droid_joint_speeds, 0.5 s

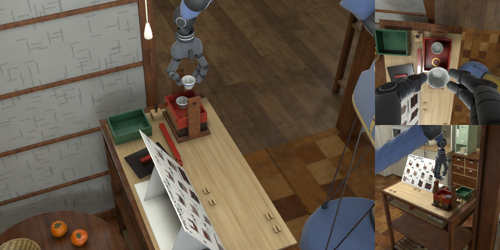R joints 126 30 -124 98 -73 30 -42, 789 -203 274, -3 -1 -100, -97 -25 3, 44, tips 0 -34 176, 15 33 178, -15 32 178. Torso joints 640. Base. Camera 951 1257 1478, -8 -71 -70, -99 12 -1

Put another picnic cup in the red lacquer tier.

[-0.10, 0.00, -0.03, 0.00, 0.09, -0.06, 0.03, 0.81, 0.000, 0.000, 0.000, 0.000, 0.000, 0.000, 0.000, 0.000, 0.000, 0.000, 0.000, 0.000, 0.002]
